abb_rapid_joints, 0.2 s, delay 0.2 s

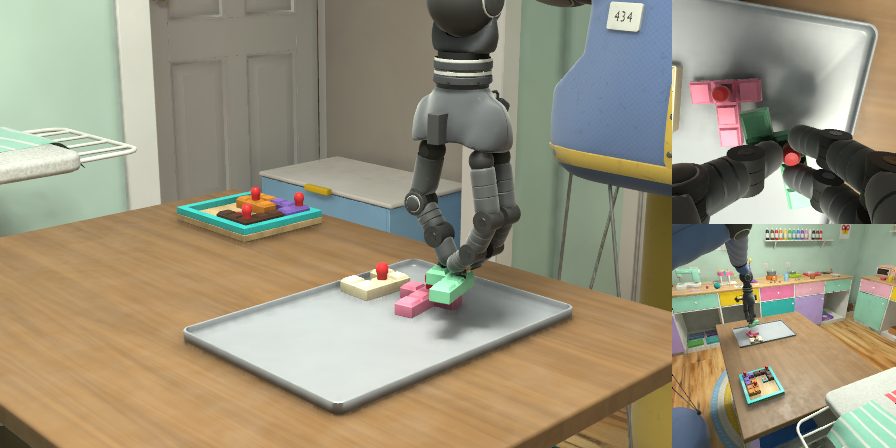R joints 115 7 -113 103 -65 19 87, 685 122 88, 1 0 -100, -14 99 0, 1, tips 0 -12 177, 15 12 179, -15 10 178. Torso joints 551. Camera 1444 832 408, -62 -74 -27, -77 64 -1
MoveAbsJ [115.0,7.3,-113.3,103.3,-65.3,18.8,87.3], vmax, fine, tool0;
g_MoveTo 0.9;
Set_thumb [0.0,-12.0,176.9];
Set_index [15.2,12.3,178.6];
Set_middle [-15.2,10.4,177.5];
Set_torso [551.2];

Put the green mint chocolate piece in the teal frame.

MoveAbsJ [119.9,16.4,-118.8,112.4,-61.5,18.7,55.3], vmax, fine, tool0;
g_MoveTo 0.5;
Set_thumb [0.0,-8.1,175.2];
Set_index [15.2,7.3,176.6];
Set_middle [-15.2,9.4,177.5];
Set_torso [552.3];
